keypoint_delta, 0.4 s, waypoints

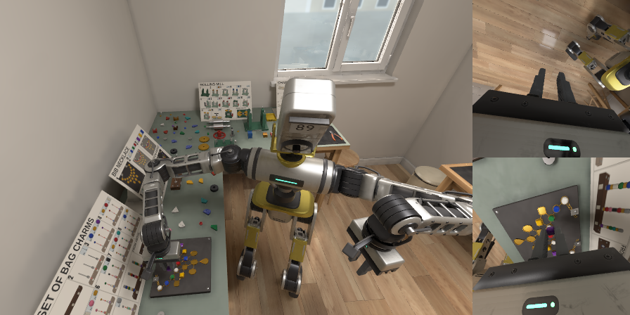R -246 776 354, 0 100 0, -100 0 -7, 15. L 304 560 259, -1 100 1, -20 -1 98, 24. Base. Camera 877, -1 63 78, 100 1 0

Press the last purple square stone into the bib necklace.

R518544476485500499515500501 L501500499 B500500500
